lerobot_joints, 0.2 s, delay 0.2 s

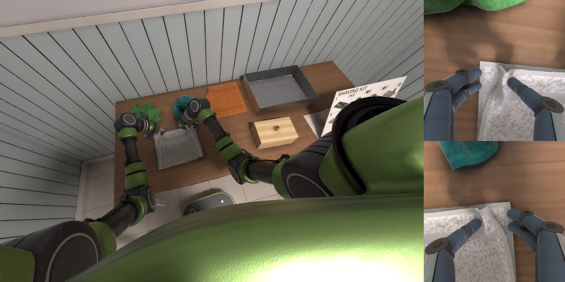R joints -14 14 86 37 -80 102, 583 -33 42, 18 0 -98, -2 -100 -1, 40, tips 0 -29 146, 12 28 147, -12 28 147. L joints 2 13 87 40 -92 88, 588 163 41, 18 0 -98, -2 -100 0, 39, tips 0 29 146, 12 -28 147, -12 -27 147. Torso joints 701. Base. Camera 93 -18 835, 41 -13 -90, -31 -95 0
{"right_j1.pos": -14.1, "right_j2.pos": 14.4, "right_j3.pos": 85.7, "right_j4.pos": 36.6, "right_j5.pos": -80.4, "right_j6.pos": 101.8, "right_grip.pos": 31, "right_thumb_x.pos": 0.0, "right_thumb_y.pos": -28.7, "right_thumb_z.pos": 145.6, "right_index_x.pos": 11.5, "right_index_y.pos": 27.9, "right_index_z.pos": 146.5, "right_middle_x.pos": -11.5, "right_middle_y.pos": 27.9, "right_middle_z.pos": 146.7, "left_j1.pos": 1.6, "left_j2.pos": 13.5, "left_j3.pos": 86.9, "left_j4.pos": 40.4, "left_j5.pos": -91.8, "left_j6.pos": 88.0, "left_grip.pos": 31, "left_thumb_x.pos": 0.0, "left_thumb_y.pos": 29.0, "left_thumb_z.pos": 145.7, "left_index_x.pos": 11.5, "left_index_y.pos": -27.5, "left_index_z.pos": 146.5, "left_middle_x.pos": -11.5, "left_middle_y.pos": -27.4, "left_middle_z.pos": 146.8, "t1.pos": 700.9, "forward.pos": 0.0, "left.pos": 0.0, "turn_left.pos": 0.0}

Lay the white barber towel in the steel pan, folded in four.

{"right_j1.pos": -13.2, "right_j2.pos": 14.2, "right_j3.pos": 95.8, "right_j4.pos": 36.4, "right_j5.pos": -88.8, "right_j6.pos": 107.0, "right_grip.pos": 33, "right_thumb_x.pos": 0.0, "right_thumb_y.pos": -29.2, "right_thumb_z.pos": 145.6, "right_index_x.pos": 11.5, "right_index_y.pos": 28.7, "right_index_z.pos": 146.5, "right_middle_x.pos": -11.5, "right_middle_y.pos": 28.7, "right_middle_z.pos": 146.6, "left_j1.pos": 2.9, "left_j2.pos": 13.6, "left_j3.pos": 96.5, "left_j4.pos": 41.3, "left_j5.pos": -99.9, "left_j6.pos": 93.5, "left_grip.pos": 33, "left_thumb_x.pos": 0.0, "left_thumb_y.pos": 29.7, "left_thumb_z.pos": 145.7, "left_index_x.pos": 11.5, "left_index_y.pos": -28.3, "left_index_z.pos": 146.5, "left_middle_x.pos": -11.5, "left_middle_y.pos": -28.1, "left_middle_z.pos": 146.7, "t1.pos": 700.9, "forward.pos": -0.1, "left.pos": 0.1, "turn_left.pos": 0.0}
